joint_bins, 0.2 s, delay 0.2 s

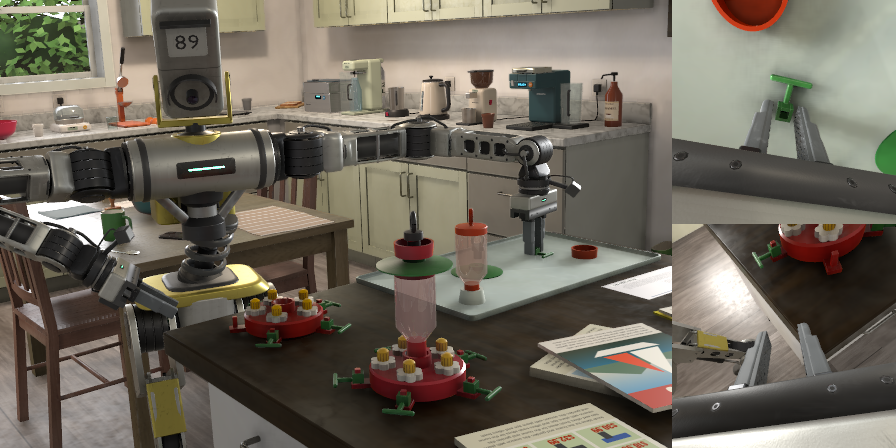R joints 115 78 -139 134 -55 24 -60, 323 -131 32, 17 80 -57, 98 -20 0, 31. L joints 88 100 -91 75 -89 87 -2, 268 662 19, 0 0 -100, 41 -91 0, 25. Torso joints 406. Base. Camera 1742 -346 486, -91 34 -22, 36 93 -5

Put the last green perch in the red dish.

128 128 128 128 128 128 128 73 128 128 128 128 128 128 128 16 128 128 128 128
